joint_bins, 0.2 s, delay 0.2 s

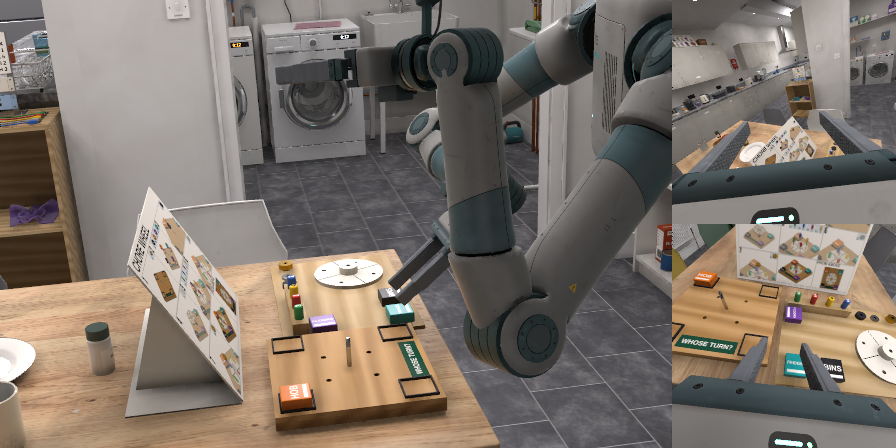R joints 54 29 -109 134 -6 -97 -82, 474 -62 84, 74 15 -65, 19 -98 0, 60. L joints 40 27 12 137 -108 87 0, 572 206 539, 70 -70 -14, -71 -70 -11, 128. Torso joints 755. Base. Camera 484 1402 738, 7 -94 -33, -100 -5 -6

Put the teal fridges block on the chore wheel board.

128 130 126 128 126 130 129 120 128 128 128 128 128 128 128 255 128 128 128 128
